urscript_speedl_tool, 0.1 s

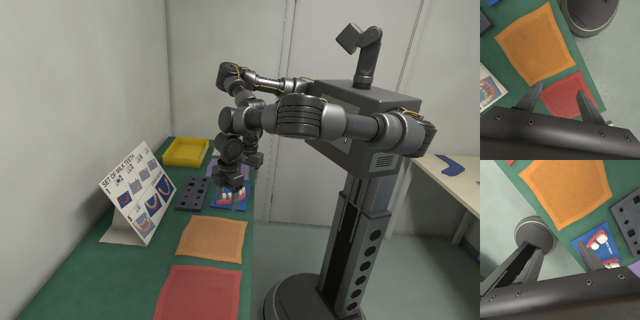R 58 556 1006, 0 100 1, -89 0 46, 67. L -15 541 812, 1 100 0, 68 0 -73, 66. Base. Camera 1588, 2 43 90, 100 -6 0

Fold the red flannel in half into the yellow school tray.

speedl(in_tool([0.044, -0.028, -0.021, 0.00, 0.00, -0.04]), a=5) # right
rq_move(101) # right
speedl(in_tool([-0.015, -0.002, 0.013, 0.00, 0.01, -0.71]), a=5) # left
rq_move(102) # left
set_base([0.000, 0.000, 0.00])
